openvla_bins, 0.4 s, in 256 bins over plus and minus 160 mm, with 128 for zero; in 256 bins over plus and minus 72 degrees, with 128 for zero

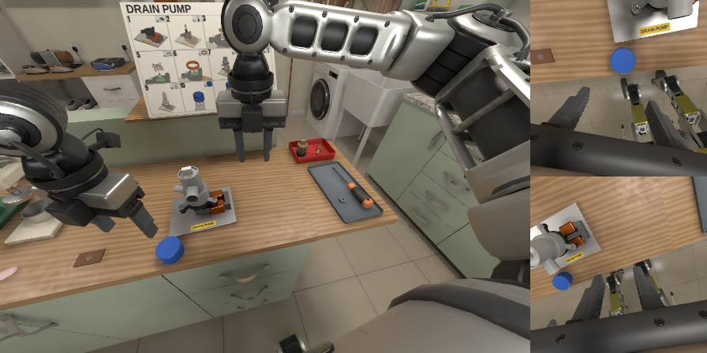R -23 -46 370, -1 72 70, 100 -4 5, 40. L -250 93 323, 0 73 69, 99 9 -9, 77. Base. Head -20 44. Camera 469, 0 -72 -69

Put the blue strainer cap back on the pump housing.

190 133 117 127 135 135 93 133 158 183 128 124 125 178 128 128 128 128 128
